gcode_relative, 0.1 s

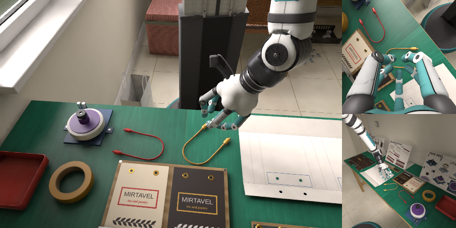R 521 -99 123, -15 -42 -89, 20 87 -44, 30, tips 0 -23 146, 22 -7 146, 14 18 146, -13 18 146, -22 -7 146. Base. Camera 929 -216 615, -66 1 -76, 5 100 -3

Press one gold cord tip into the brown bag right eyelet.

G91 G1 X3.6 Y3.9 Z-3.3 A3.1 B-2.1 C-5.2 S30.2
